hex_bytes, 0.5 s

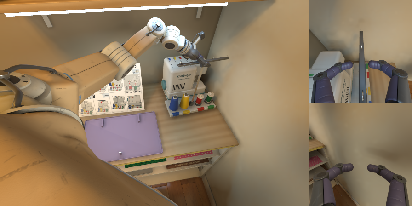R 470 598 -190, 65 26 71, 74 0 -67, 30, tips 0 -24 130, 0 23 130. L 250 375 602, 79 57 22, 27 0 -96, 34, tips 0 26 130, 0 -25 130. Base. Head 42 49. Camera 728, 0 75 66, 100 0 0

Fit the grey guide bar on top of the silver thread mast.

800800800800800800C32800800800800800800A60A728929B0A347819CC80086481A8007A281B800800800800800
